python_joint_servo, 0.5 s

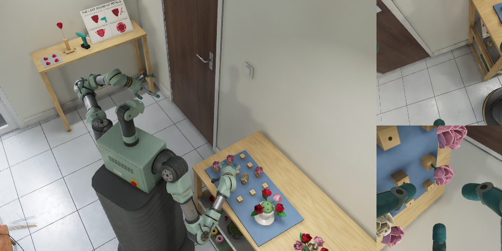R joints -18 26 18 127 73 -72 -2, 414 -311 144, 74 34 -57, 53 23 82, 61, tips 0 -39 147, 33 19 147, -33 19 147. L joints 84 64 -42 142 -128 108 -64, 419 222 493, 65 -32 -69, -33 -94 13, 142, tips 0 82 147, 71 -41 147, -71 -41 147. Torso joints 487. Base. Camera -583 -760 1708, 54 39 -74, 56 -83 -4
right.servo_j([-0.307, 0.462, 0.320, 2.215, 1.282, -1.264, -0.043])
right.gripper.move(0.061)
right.move_thumb(0.000, -0.039, 0.147)
right.move_index(0.033, 0.019, 0.147)
right.move_middle(-0.033, 0.019, 0.147)
left.servo_j([1.469, 1.116, -0.733, 2.477, -2.235, 1.881, -1.121])
left.gripper.move(0.142)
left.move_thumb(0.000, 0.082, 0.147)
left.move_index(0.071, -0.041, 0.147)
left.move_middle(-0.071, -0.041, 0.147)
torso.move(0.487)
base.move(0.000, 0.000, 0.000)

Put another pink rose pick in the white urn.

right.servo_j([0.012, 0.405, 0.062, 2.045, 1.071, -1.500, 0.208])
right.move_index(0.032, 0.019, 0.146)
right.move_middle(-0.033, 0.020, 0.147)
left.servo_j([1.471, 1.117, -0.731, 2.481, -2.233, 1.882, -1.119])
